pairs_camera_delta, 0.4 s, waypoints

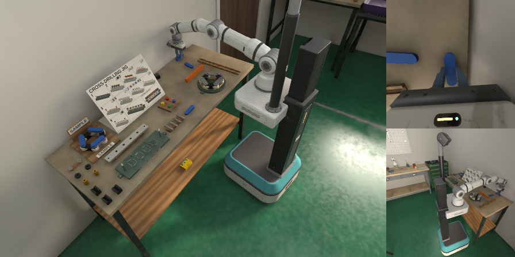R -105 -554 1993, 8 66 75, -80 -40 44, 25. Base. Camera 1136, -8 -66 -75

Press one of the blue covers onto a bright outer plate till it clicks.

position x=+14 y=-32 z=-67 rotation rx=+0.1 ry=+0.3 rz=+0.5 grip=-8 | base forward=+0 left=+0 turn_left=+0.0
